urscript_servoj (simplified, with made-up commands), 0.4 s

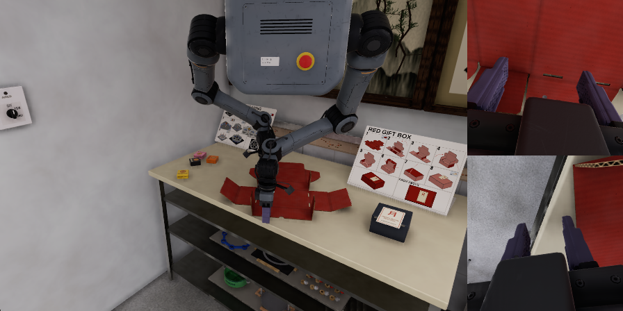R joints 30 1 -115 84 -56 -56 81, 62 43 835, -1 0 -100, 100 -3 -1, 43. L joints 50 18 -103 80 -56 -33 56, 329 65 857, 0 0 -100, -100 3 0, 90. Torso joints 657. Base. Camera -976 5 1533, 91 14 -39, 15 -99 -2
right: servoj([0.5272, 0.0100, -2.0094, 1.4674, -0.9739, -0.9800, 1.4151])
right: rq_move(138)
left: servoj([0.8672, 0.3057, -1.8019, 1.4043, -0.9856, -0.5765, 0.9762])
left: rq_move(12)
set_torso([0.657])
set_base([0.000, 0.000, 0.0000])

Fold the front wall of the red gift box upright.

right: servoj([0.5335, 0.0051, -2.0498, 1.4110, -0.8845, -0.9369, 1.3541])
left: servoj([0.8155, 0.2365, -1.8597, 1.2256, -0.8572, -0.5253, 0.8771])
set_torso([0.656])
set_base([0.000, 0.000, -0.0001])
